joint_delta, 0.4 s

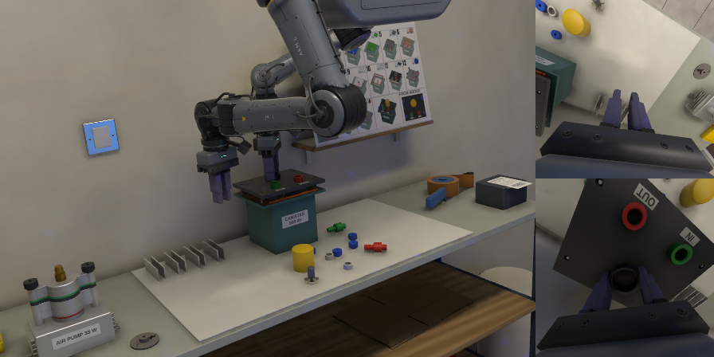R joints 59 -3 -100 61 -67 -23 107, 413 56 208, 1 0 -100, -71 70 -1, 46. L joints -30 -9 15 123 -4 -91 1, 244 305 238, 1 0 -100, -26 97 0, 16. Torso joints 733. Base. Camera -977 865 651, 84 -48 -27, -52 -85 -9

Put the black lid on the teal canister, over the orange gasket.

R492493495480512503486490 B500500500
